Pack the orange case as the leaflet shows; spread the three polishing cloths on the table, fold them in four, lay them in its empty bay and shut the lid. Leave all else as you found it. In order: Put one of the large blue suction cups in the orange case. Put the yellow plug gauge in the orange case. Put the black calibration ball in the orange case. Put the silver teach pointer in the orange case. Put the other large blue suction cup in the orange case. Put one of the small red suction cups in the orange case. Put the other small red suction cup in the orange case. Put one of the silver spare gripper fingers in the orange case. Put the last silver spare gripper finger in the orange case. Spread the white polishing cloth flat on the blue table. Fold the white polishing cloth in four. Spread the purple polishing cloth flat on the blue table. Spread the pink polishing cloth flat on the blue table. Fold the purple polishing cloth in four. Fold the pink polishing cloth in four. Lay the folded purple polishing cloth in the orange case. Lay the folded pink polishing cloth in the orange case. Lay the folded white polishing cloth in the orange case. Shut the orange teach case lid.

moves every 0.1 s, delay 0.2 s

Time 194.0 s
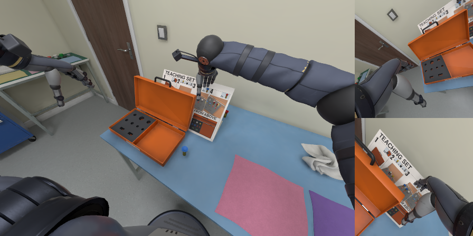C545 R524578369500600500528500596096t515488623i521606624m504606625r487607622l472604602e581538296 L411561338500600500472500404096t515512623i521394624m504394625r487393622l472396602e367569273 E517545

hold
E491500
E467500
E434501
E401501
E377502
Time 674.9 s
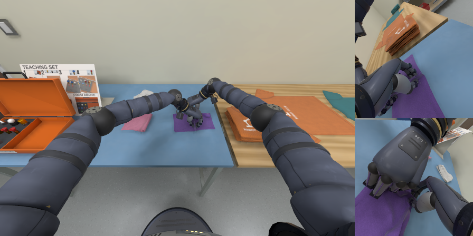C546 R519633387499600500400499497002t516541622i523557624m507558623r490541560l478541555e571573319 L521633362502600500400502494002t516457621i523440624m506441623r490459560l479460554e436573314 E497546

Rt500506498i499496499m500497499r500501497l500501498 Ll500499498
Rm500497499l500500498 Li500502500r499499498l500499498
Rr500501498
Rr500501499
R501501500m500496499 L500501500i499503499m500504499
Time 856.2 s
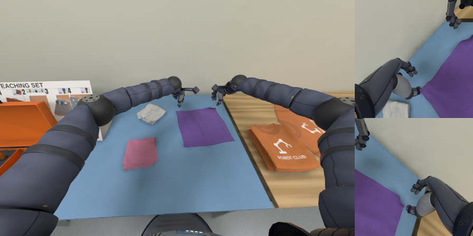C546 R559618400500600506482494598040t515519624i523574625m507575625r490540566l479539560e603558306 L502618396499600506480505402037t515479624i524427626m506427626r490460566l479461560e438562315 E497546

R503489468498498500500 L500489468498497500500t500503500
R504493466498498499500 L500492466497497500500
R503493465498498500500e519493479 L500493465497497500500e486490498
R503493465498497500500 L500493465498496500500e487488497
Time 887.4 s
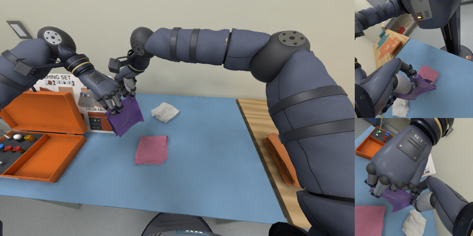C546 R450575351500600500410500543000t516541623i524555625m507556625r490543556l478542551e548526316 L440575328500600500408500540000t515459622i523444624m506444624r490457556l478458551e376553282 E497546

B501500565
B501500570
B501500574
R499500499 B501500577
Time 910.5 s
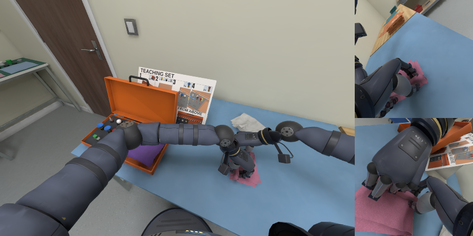C546 R568633321499600501407498536013t516535623i523563625m506563624r490541560l478540555e635557255 L560633297502600499406502533016t515468624i523437625m506437625r490459563l479461557e458585310 E497546

Rm500496499r500501497l500501498 Lt500493498i499504499m500504499r499500497l501499498
Ri500496499m500496499l500500498 Lr499500497l500500498
R501501501m500495499 L500501500l500500498
R501499501i500495499r500501499l500500499 L500499501t501494498i500504499m500504499r500499498l500500498
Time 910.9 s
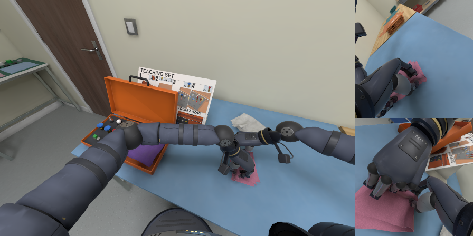C546 R568633321499600501407499536006t516539622i523561624m506561624r490542558l479541553e635557255 L560633298502600499406502533005t516461622i523440624m506440623r490459560l479460555e458585310 E497546

R500495500t500508497r500501499 L499496501t501493498r500499498l500499498
R500491500 L499492500i500504499
R500487500m500495498 L500487499r500499499l500499499
R500484500t501508497 L500483499i499505499m500504499
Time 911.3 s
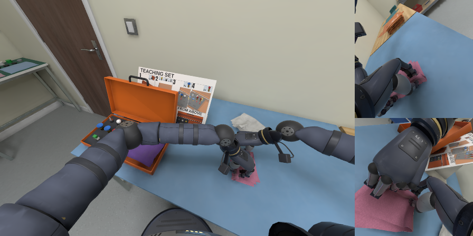C546 R568632321499600500407499536005t516540622i523559625m506560624r490543556l478542551e635557254 L560632298502600499406502533005t516461622i523441624m506441624r490458557l478459552e458584310 E497546

R500482500 L500481499t501492498r500499499
R500481500 L500481500
R499486500 L500487500m500504498
Lt501491497i500506499m500505498
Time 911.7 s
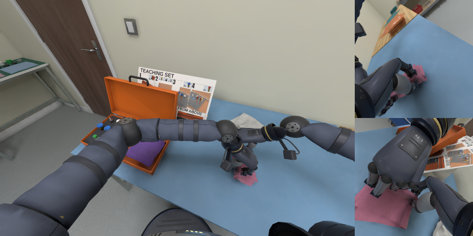C546 R568626321499600501407499536005t516540622i523559625m506559624r490543556l478542551e636557252 L560626297502600499406502533004t516461622i523441624m506442624r490458556l478458551e458581311 E497546

L500499500
hold
Lt500490497i499506498m499506498
R498497500 L497497500
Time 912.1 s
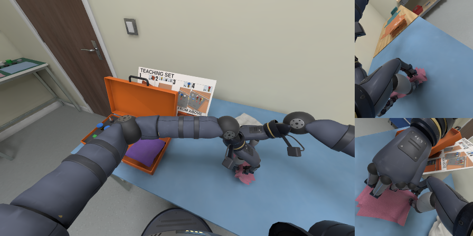C546 R568622321499600501407499536005t516540622i523559625m506559624r490543556l478542551e636557252 L560622297501600499406502533004t516461623i524442625m507442624r490457556l478458551e458579311 E497546

R495493501 L494492501
R490486502 L490485502i499506498
R486479502 L485479502500501501500t501489496e488482507
R480473503499501499500 L479474503i499507498e482471509
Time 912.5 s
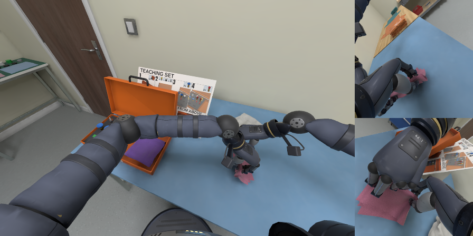C546 R567621321499600500407499536005t516540622i523559625m506559624r490543556l478542551e636557252 L559621298501600499406502533004t516461623i524442625m506442625r490457556l478458551e457578312 E497546

R475470503 L475470503e475466509
R470471503500501500500 L470472504500501500500e472474506
R466476502500501500500 L465477503m500506498e469485503
R462483502 L461482502500501501500e464491501
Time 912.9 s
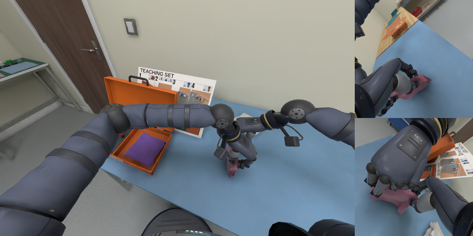C546 R559610322500600500407500537005t516540622i523559625m506559624r490543556l478542551e634554257 L550610299501600500406501534004t516461623i524442625m506442625r490457556l478458551e449568315 E497546

R459489501500501500500 L458489501e461495499
R457493500 L457494500e459500496
R457496499 L457497499e459502493
R457499499 L457499499499501500500t500488496e459501491
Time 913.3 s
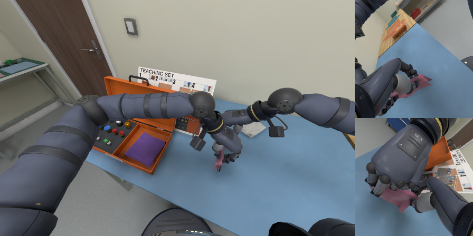C546 R543602323500600500407500538005t516540622i523559625m506559624r490543556l478542551e630548270 L534602300500600500406500535004t516461623i524442625m506443625r490457556l478458551e434563315 E497546

R457500499500501501500 L457500499
R458500500 L457499501500501501500
R458500501500501500500 L457500502m500506497
R458502503e464486535 L458503504
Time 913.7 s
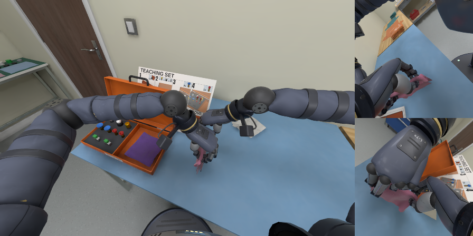C546 R525601323500600500408500539005t516540622i523559625m506559624r490543556l478542551e621541285 L516601299501600500406501535004t516461624i524442625m506443625r490457556l478458551e416564311 E497546

R458504506e462489533 L458504506
R462505508e465494528 L462505508
R468506509e470500523 L468507508
R477505507e477500516 L476506507
